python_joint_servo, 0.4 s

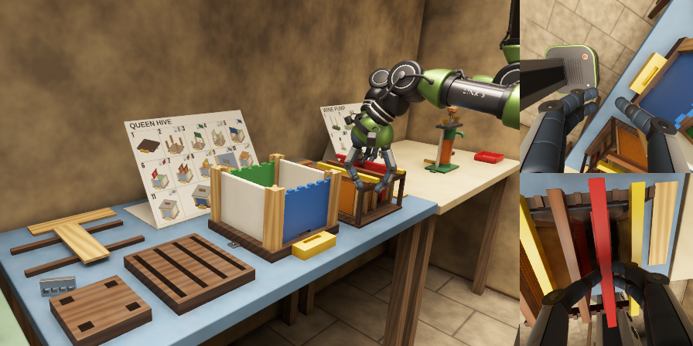R joints 23 -13 104 35 -86 99, 384 -296 147, -4 -7 -100, -55 -83 8, 11, tips 0 -14 144, 12 14 146, -12 14 146. L joints -35 -13 110 -19 -66 -150, 380 51 178, -6 5 -100, 99 -13 -6, 24, tips 0 21 145, 12 -20 147, -12 -20 147. Torso joints 815. Base. Camera 427 930 455, 22 -93 -29, -97 -24 3
right.servo_j([0.408, -0.221, 1.822, 0.610, -1.493, 1.725])
right.gripper.move(0.011)
right.move_thumb(0.000, -0.014, 0.144)
right.move_index(0.012, 0.014, 0.146)
right.move_middle(-0.012, 0.014, 0.146)
left.servo_j([-0.616, -0.228, 1.917, -0.340, -1.146, -2.618])
left.gripper.move(0.024)
left.move_thumb(0.000, 0.021, 0.145)
left.move_index(0.012, -0.020, 0.147)
left.move_middle(-0.012, -0.020, 0.147)
torso.move(0.815)
base.move(0.000, 0.000, 0.000)

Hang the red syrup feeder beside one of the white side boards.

right.servo_j([0.408, -0.212, 2.052, 0.612, -1.689, 1.862])
right.gripper.move(0.000)
right.move_thumb(0.000, 0.000, 0.138)
right.move_index(0.012, 0.003, 0.141)
right.move_middle(-0.012, 0.003, 0.141)
